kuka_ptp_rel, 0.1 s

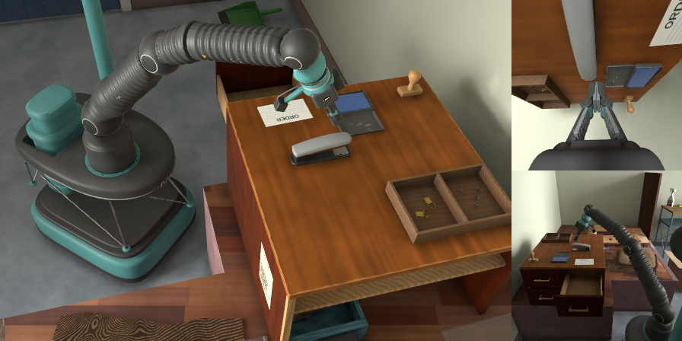R joints 0 32 40 19 88 -42, 746 79 865, 32 32 -89, -71 70 0, 0. Torso joints 130. Camera 1029 -808 1717, -32 58 -75, 86 51 3

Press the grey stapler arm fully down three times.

PTP_REL {A1 0.04, A2 -0.12, A3 1.58, A4 0.01, A5 -1.36, A6 -0.36}
GRIP(0.3)
